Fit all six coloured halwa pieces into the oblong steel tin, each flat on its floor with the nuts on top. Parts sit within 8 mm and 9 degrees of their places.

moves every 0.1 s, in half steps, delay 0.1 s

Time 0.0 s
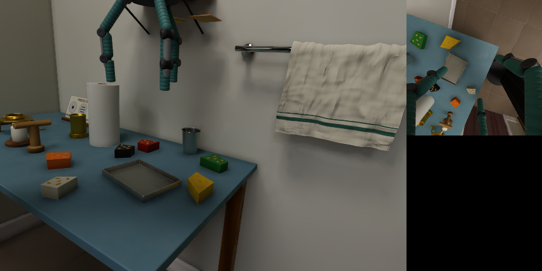C516 R477507356503600507551505414128e429398344

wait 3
Re496504499
R500498500e492508498
Re490512498
Re490514498
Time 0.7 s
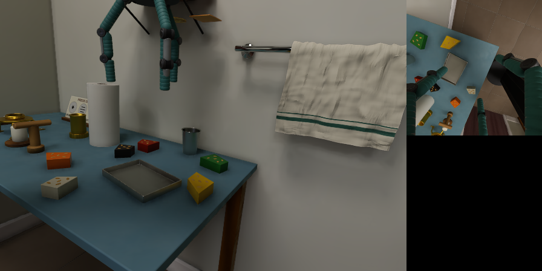C516 R477507356503600507551505414128e428399343

Re490514498
Re490516498
Re488520497
Re486524497
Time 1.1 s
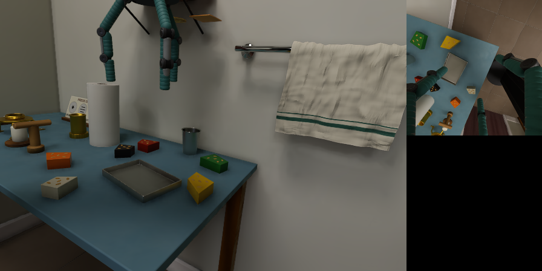C516 R477507356503600507551504414128e426402343

Re487526495
Re487528495
Re486530497
Re488532497
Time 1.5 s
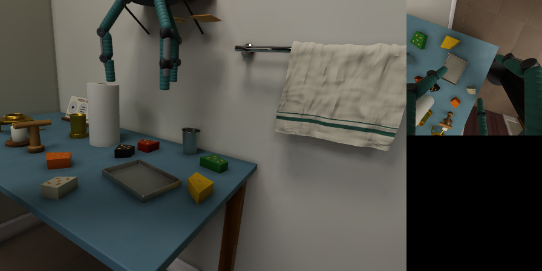C516 R477507355503600507552504414128e422409342

Re489534495
R502500500e491536494
Re491538496
Re493538496
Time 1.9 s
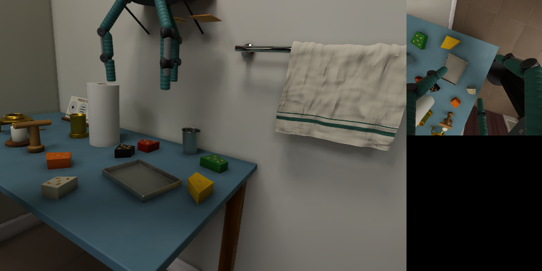C516 R477507355503600507551504414128e420417341

Re493536496
Re495536495
Re497538495
Re497540495
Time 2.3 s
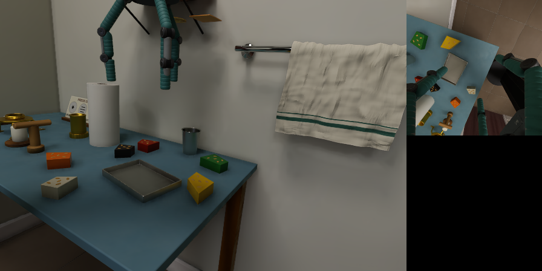C516 R477507356503600507551504414128e418425340

R500500500e499540496
Re501540496
Re501540496
Re503540497
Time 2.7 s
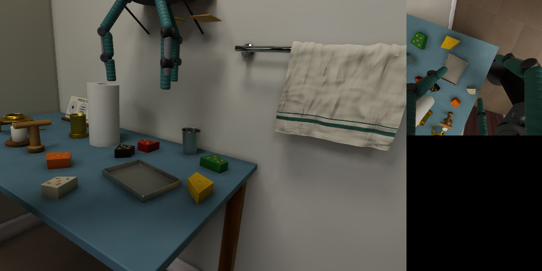C516 R477507355503600507551504414128e418431339

Re505540497
Re507540496
Re509542496
Re509542496
